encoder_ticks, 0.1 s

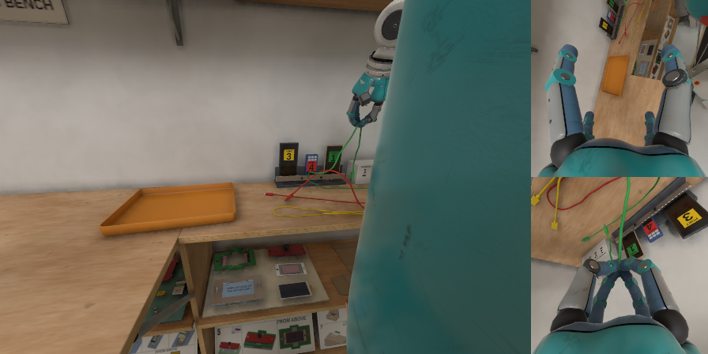R joints -44 64 68 131 63 -106 44, 184 -649 255, 22 -47 -86, 62 -61 49, 3, tips 0 -8 121, 8 0 122, 0 8 122, -8 0 122. L joints 73 45 -20 122 -77 76 -89, 343 41 443, 6 -83 -55, -100 -2 -9, 126, tips 0 73 123, 73 0 123, 0 -73 123, -73 0 123. Torso joints 466. Base. Head -57 20. Camera 126 -78 280, 51 -79 -34, -84 -54 0
1546,2774,2825,3536,2768,847,2552,3,0,-8,121,8,0,122,0,8,122,-8,0,122,2877,2559,1820,3431,1171,2917,1035,126,0,73,123,73,0,123,0,-73,123,-73,0,123,466,0,0,2048,1396,2276

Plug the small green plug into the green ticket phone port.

1546,2774,2825,3536,2768,847,2552,0,0,-2,117,-4,0,115,0,-4,115,4,0,115,2877,2559,1819,3431,1171,2917,1035,126,0,73,123,73,0,123,0,-73,123,-73,0,123,466,0,0,2048,1396,2276
